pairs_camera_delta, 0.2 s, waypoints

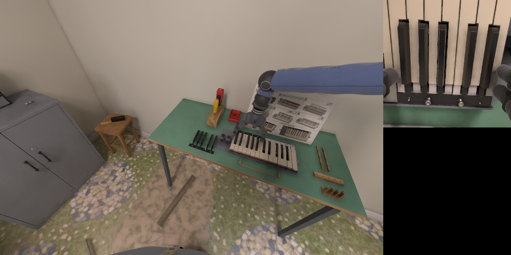R 350 49 880, 0 73 68, -91 -28 30, 135, tips 0 -79 176, 15 78 178, -15 78 178. Base. Camera 703, -1 -73 -69

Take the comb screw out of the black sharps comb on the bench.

position x=+0 y=-18 z=-17 rotation rx=+0.1 ry=-0.3 rz=-0.5 grip=+1 thumb thumb_x=+0 thumb_y=+0 thumb_z=+0 index index_x=+0 index_y=+0 index_z=+0 middle middle_x=+0 middle_y=-1 middle_z=+0 | base forward=+0 left=+0 turn_left=+0.0
